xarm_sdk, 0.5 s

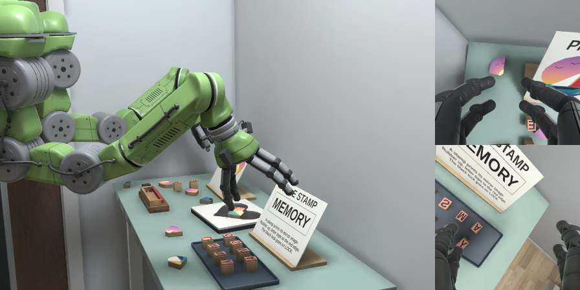R 588 -303 990, 48 6 -88, 74 -56 37, 126, tips 18 -74 147, 18 74 147, -18 74 147, -18 -74 147. L 538 465 941, 40 10 -91, 26 -96 1, 33, tips 18 25 147, 18 -24 147, -18 -24 146, -18 25 147. Base. Camera 395 -1426 1337, 9 97 -21, 100 -9 -2
right.set_servo_cartesian([588.1, -303.5, 990.0, 157.2, -17.9, 60.5])
right.set_gripper_position(850)
right.move_thumb(18.4, -73.8, 146.7)
right.move_index(18.4, 73.7, 146.7)
right.move_middle(-18.4, 73.7, 146.7)
right.move_ring(-18.4, -73.6, 146.7)
left.set_servo_cartesian([537.8, 465.2, 940.7, 179.7, -24.3, 15.4])
left.set_gripper_position(222)
left.move_thumb(18.4, 24.6, 146.5)
left.move_index(18.4, -24.4, 146.7)
left.move_middle(-18.4, -24.1, 146.4)
left.move_ring(-18.4, 24.9, 146.7)
base.move(0.0, 0.0, 0.0)

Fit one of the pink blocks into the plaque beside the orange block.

right.set_servo_cartesian([588.4, -302.8, 990.0, 157.2, -17.8, 60.5])
left.set_servo_cartesian([598.3, 513.2, 864.2, 179.9, -21.9, 9.7])
left.set_gripper_position(224)
left.move_thumb(18.4, 24.0, 146.4)
left.move_index(18.4, -23.8, 146.7)
left.move_middle(-18.4, -24.2, 146.2)
left.move_ring(-18.4, 24.6, 146.0)
base.move(0.0, 0.1, 0.0)
